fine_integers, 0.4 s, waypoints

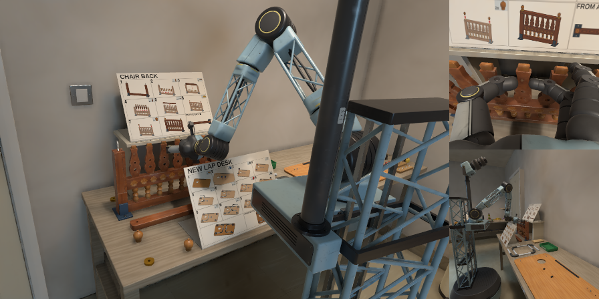R 685 322 1000, 92 24 -30, 24 -97 -2, 19, tips 0 -23 158, 30 94 176, 0 19 160, -30 95 176. Base. Camera -519 640 1469, 85 -38 -35, -39 -92 6
68524,32196,100039,-23974,-2723,-17470,1861,0,-2336,15844,3034,9443,17591,0,1856,16030,-3034,9482,17601,0,0,0

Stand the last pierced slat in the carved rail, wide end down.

68522,32120,100025,-23977,-2723,-17464,2663,0,-2020,16904,3034,9041,17793,0,3156,16530,-3034,9080,17802,-16,1,-2
